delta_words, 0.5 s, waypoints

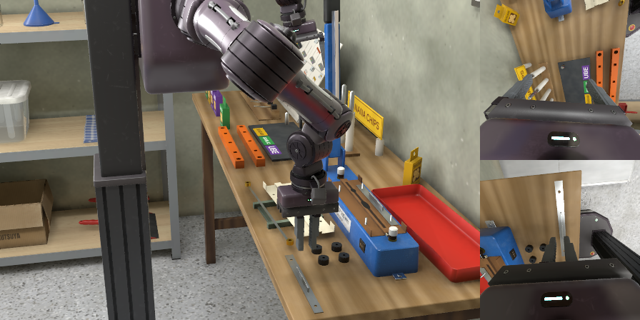R 126 638 1106, 0 100 0, -98 0 -20, 15. L 173 445 1743, 21 98 -7, -97 22 7, 110. Base. Camera 726, 0 38 92, 100 1 0

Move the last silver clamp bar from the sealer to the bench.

R right 66 up 25 away 78 tipaway 0 L right 2 down 1 away 1 tipaway 0 B500500500
